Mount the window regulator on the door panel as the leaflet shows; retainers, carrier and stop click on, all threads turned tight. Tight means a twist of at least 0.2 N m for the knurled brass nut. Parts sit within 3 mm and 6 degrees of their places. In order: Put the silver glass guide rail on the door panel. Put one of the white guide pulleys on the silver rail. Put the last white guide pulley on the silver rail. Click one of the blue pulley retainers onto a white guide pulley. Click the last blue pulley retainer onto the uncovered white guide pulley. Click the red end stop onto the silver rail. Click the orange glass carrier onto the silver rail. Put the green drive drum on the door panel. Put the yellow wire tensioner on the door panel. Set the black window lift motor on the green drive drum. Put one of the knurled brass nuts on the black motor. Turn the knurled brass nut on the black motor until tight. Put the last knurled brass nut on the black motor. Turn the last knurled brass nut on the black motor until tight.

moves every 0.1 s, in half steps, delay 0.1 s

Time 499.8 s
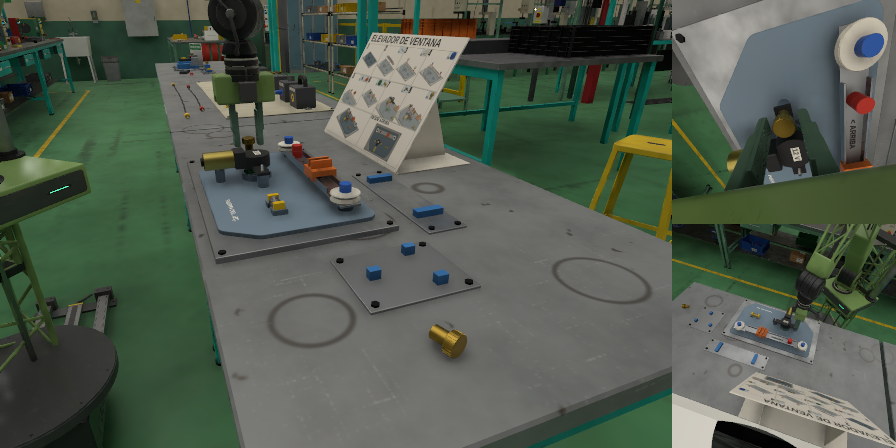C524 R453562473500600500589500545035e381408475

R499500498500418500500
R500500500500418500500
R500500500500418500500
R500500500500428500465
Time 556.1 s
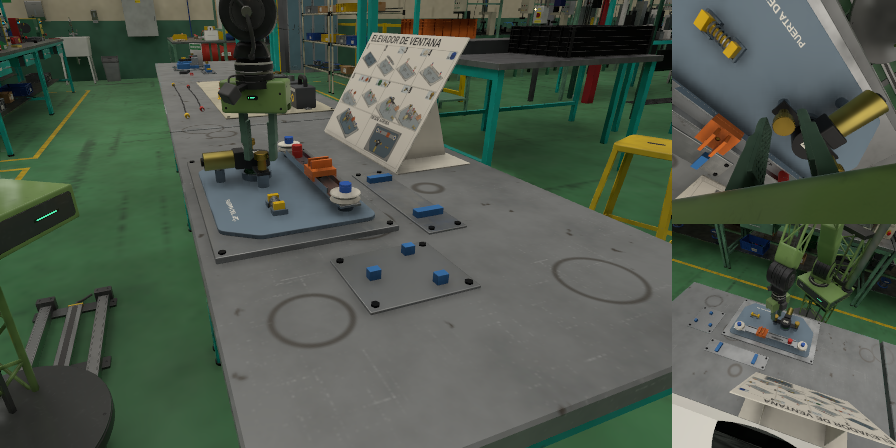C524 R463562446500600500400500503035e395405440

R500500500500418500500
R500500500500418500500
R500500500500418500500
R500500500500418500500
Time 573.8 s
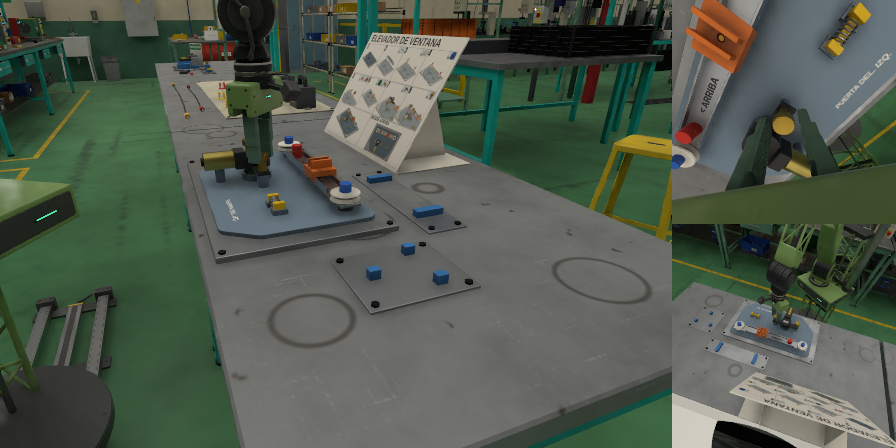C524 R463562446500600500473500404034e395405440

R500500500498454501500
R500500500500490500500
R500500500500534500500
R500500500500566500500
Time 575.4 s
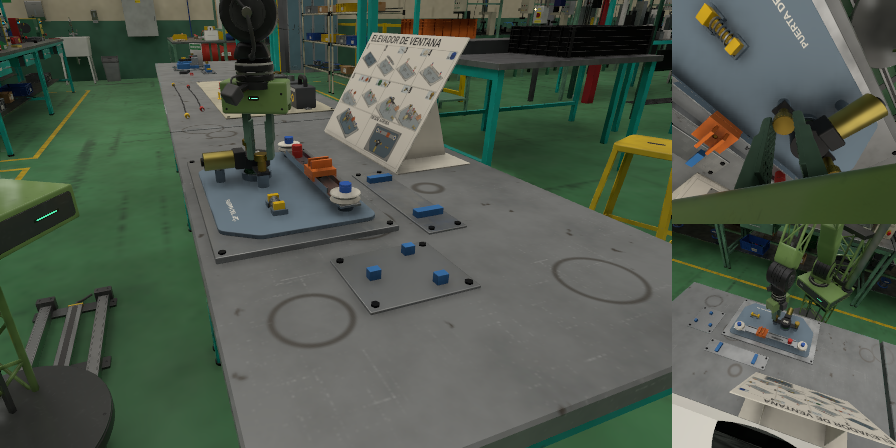C524 R463562446500600500401500514023e395405440

R500498500500580500500
R499498498500582500500
R500498500500570500500
R500500500500538500500
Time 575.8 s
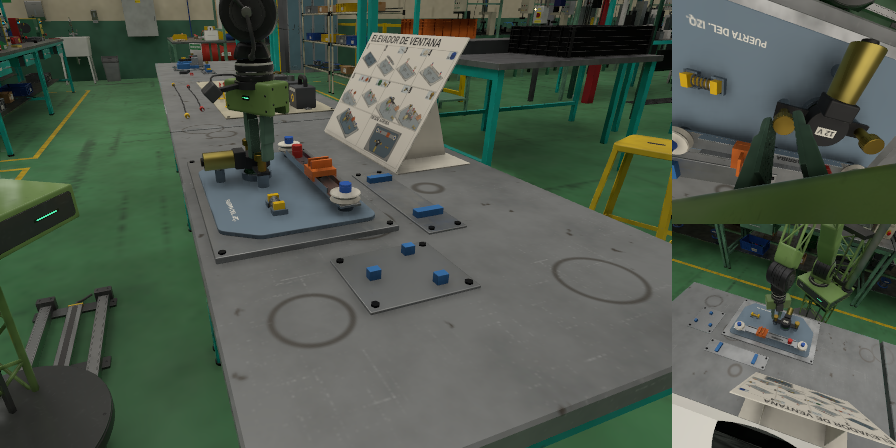C524 R463562446500600500427500568024e395405440

R500500500500514500500
hold
hold
hold
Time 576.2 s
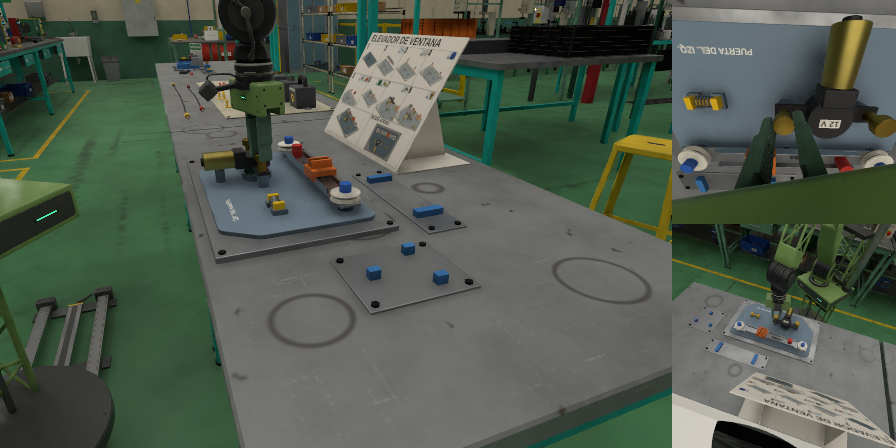C524 R463562446500600500439500579023e395405440

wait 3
R500500500500524500500
R500500500500546500500
R500500500500552500500
R500500500500550500500
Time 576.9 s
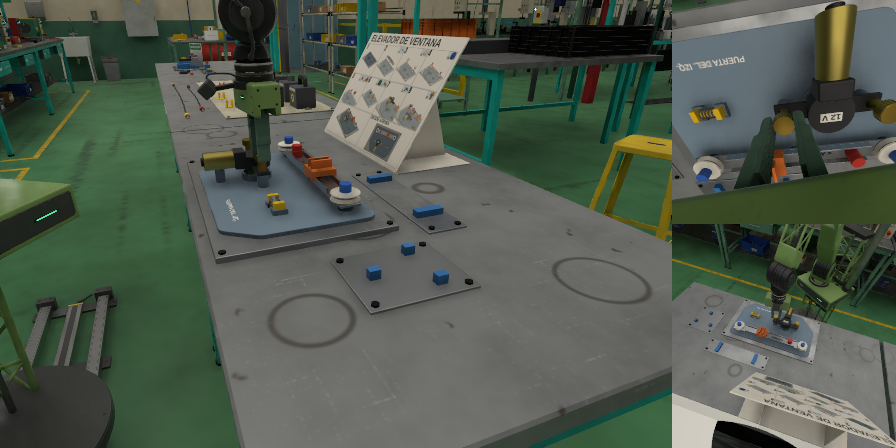C524 R463562446500600500457500590024e395405440

R500500500500532500500
hold
hold
R500500500500504500512
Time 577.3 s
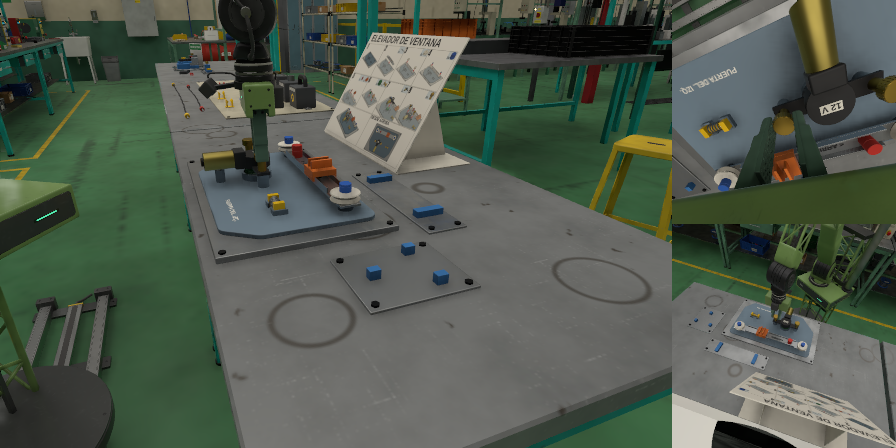C524 R463562446500600500473500596023e395405440

hold
hold
hold
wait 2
R500484500
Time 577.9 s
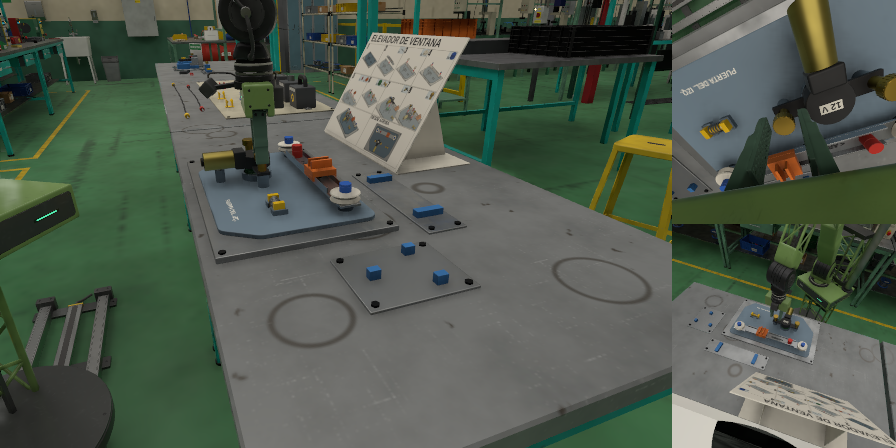C524 R463562446500600500475500597035e395405440

R497464499
R493442497
R489428495500500500535
R480416492
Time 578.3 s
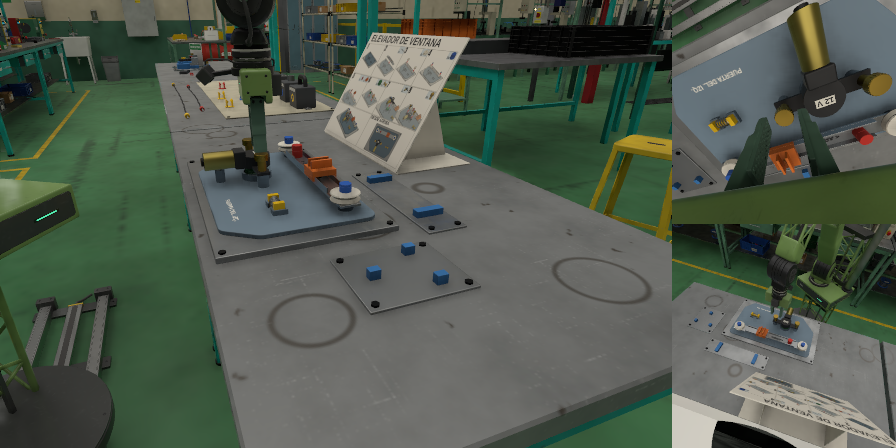C524 R463556446500600500475500597035e389402440

R473412489
R473420489
R480436492
R488464496
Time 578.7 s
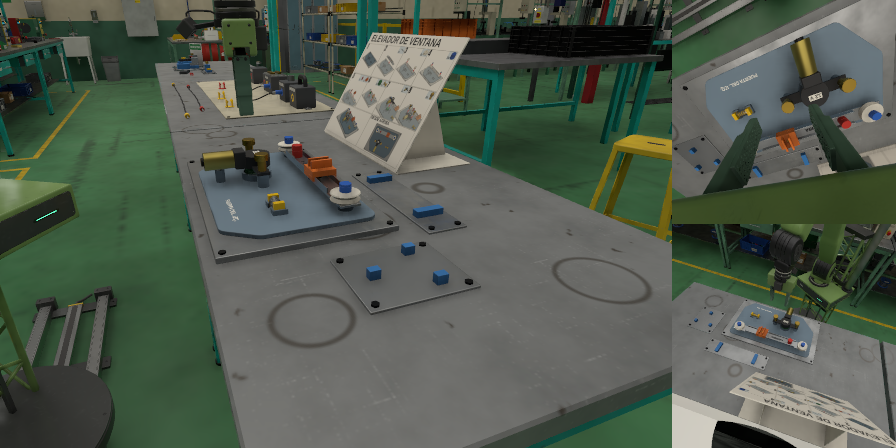C524 R458536444501600500475500597069e373395438

hold
hold
hold
hold
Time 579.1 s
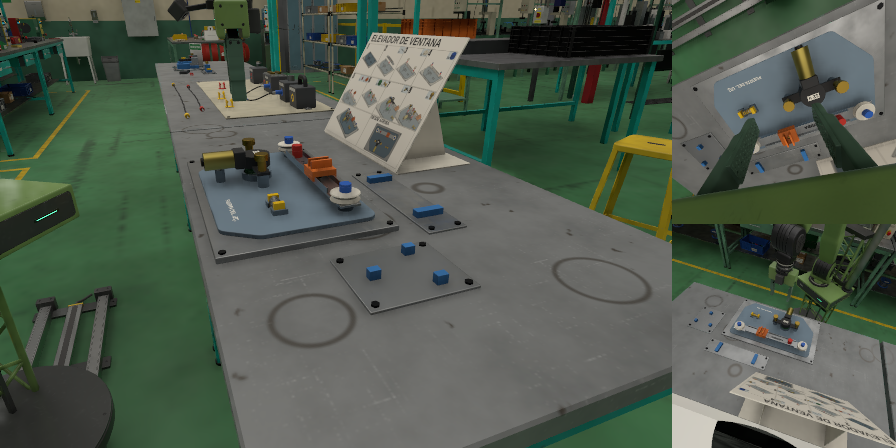C524 R456532443500600500475500597070e368393437

hold
hold
hold
hold
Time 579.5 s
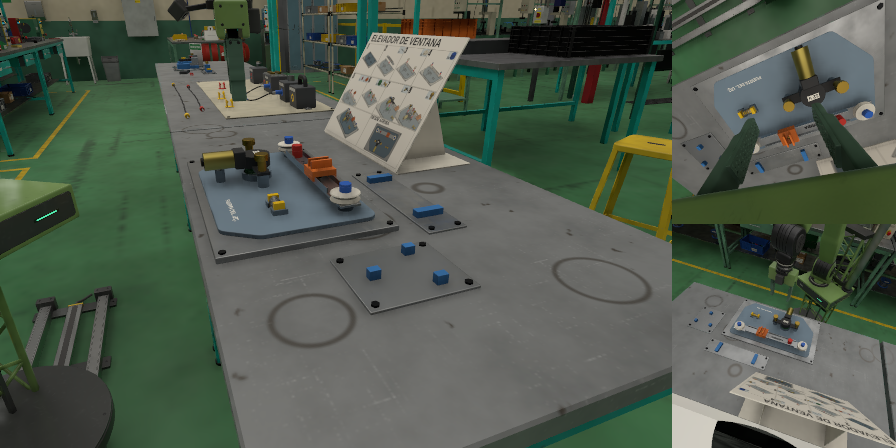C524 R456532443500600500475500597070e369393437

hold
hold
hold
hold
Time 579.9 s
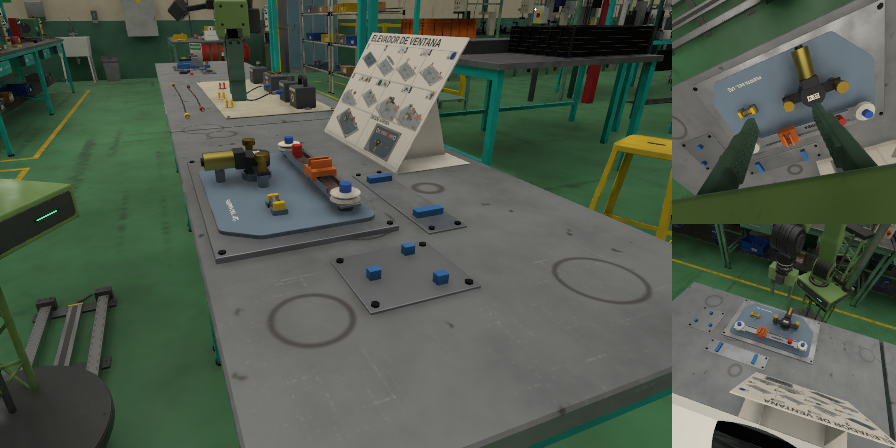C524 R456532443500600500475500597070e369393437

done
